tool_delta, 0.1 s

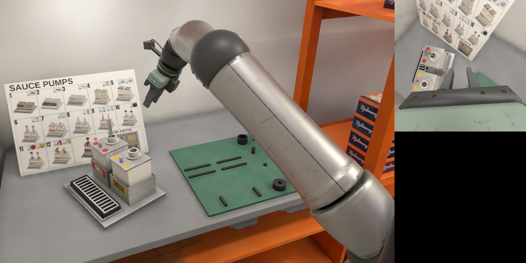R -142 416 950, -46 85 24, 46 0 89, 30. Camera 1458, 0 48 88, 100 1 0

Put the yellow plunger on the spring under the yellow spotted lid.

R471543484495501507500
